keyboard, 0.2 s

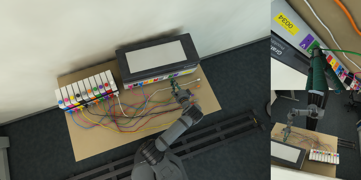R 292 1231 417, -23 44 87, 12 90 -43, 15. Base. Camera 1303, -1 96 27, 100 1 0

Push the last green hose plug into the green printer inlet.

> a3 f1 w8 x15
